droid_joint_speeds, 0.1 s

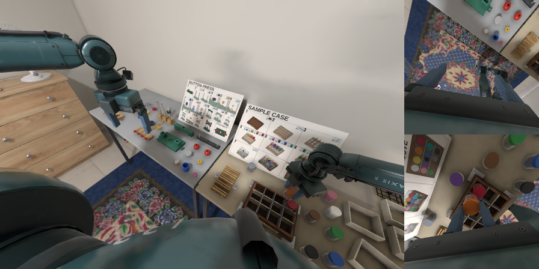R joints 81 52 -105 105 -101 71 -60, 426 -241 898, -1 0 -100, -90 -43 1, 35. L joints -26 114 32 117 111 -83 38, 373 338 1128, 0 0 -100, 0 -100 0, 110. Torso joints 472. Base. Head 16 43. Camera 109 23 1406, 71 20 -68, 28 -96 0

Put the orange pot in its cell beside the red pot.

[-0.14, -0.14, -0.04, -0.10, -0.11, -0.11, 0.09, 1.00, 0.00, 0.00, 0.00, 0.00, 0.00, 0.00, 0.00, 0.00, 0.000, 0.000, 0.000, 0.00, 0.00, 0.00]
